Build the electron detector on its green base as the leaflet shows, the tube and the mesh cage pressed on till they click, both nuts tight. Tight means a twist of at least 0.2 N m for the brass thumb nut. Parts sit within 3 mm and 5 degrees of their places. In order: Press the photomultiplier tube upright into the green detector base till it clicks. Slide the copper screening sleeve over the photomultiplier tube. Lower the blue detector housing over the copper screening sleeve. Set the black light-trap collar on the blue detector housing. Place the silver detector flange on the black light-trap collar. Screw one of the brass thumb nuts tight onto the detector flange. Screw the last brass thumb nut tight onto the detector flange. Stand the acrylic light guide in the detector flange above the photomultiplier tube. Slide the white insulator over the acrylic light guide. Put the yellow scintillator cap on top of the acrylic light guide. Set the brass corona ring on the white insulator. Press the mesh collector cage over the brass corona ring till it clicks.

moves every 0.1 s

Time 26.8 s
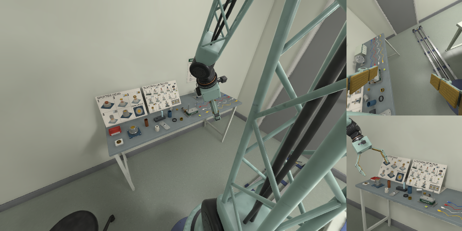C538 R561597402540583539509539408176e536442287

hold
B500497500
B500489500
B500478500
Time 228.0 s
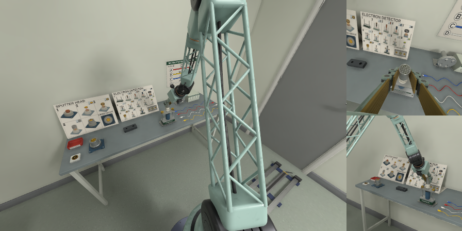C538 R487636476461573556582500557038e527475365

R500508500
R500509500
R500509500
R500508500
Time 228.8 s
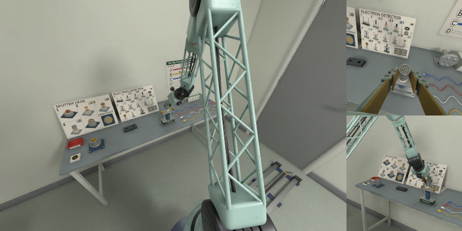C538 R487641476461573556582500557038e527478369

R500508500
hold
R500508500
hold
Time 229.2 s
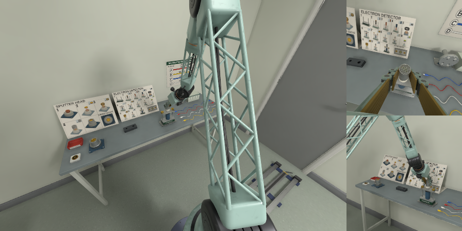C538 R487642476460572557582500557038e527479369

hold
R500505500
R500502500
R500501499
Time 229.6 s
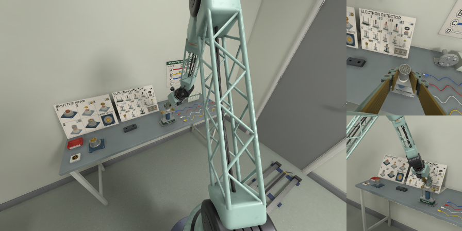C538 R487642476461573556582500557038e527478369

hold
hold
R500500500500500500500
hold
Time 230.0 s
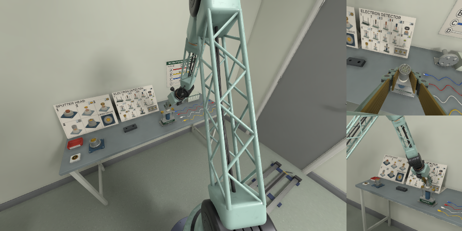C538 R487642476461573556582500557038e527478368

hold
hold
R500500500500500500510
hold
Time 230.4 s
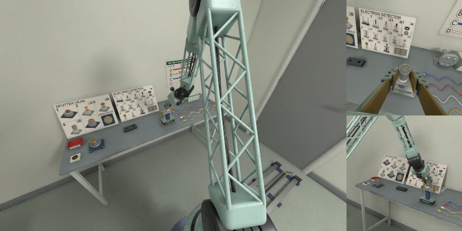C538 R487642476461573556582500557039e527478368

hold
hold
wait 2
R503495496
R506489491499500500500
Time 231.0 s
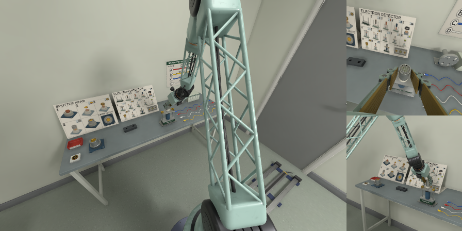C538 R487641475461573556582500557049e527478367

R511480484
R513474481
R514466479
R514462479
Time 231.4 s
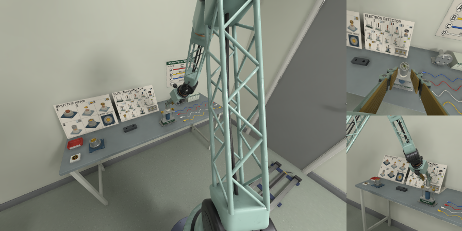C538 R492630468461573556582500557049e531469357

R513464481
R511470484
R507478489
R504486493
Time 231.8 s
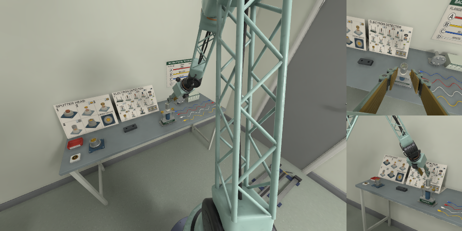C538 R497617461461573556582500557049e534461343

R502494497
hold
hold
hold
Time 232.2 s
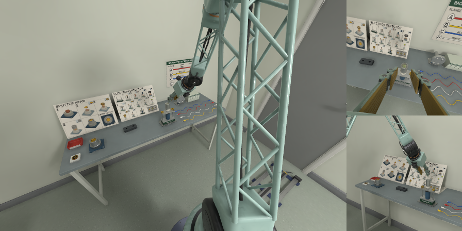C538 R497616460461573556582500557049e534460342

R500499500
hold
R500500500
hold
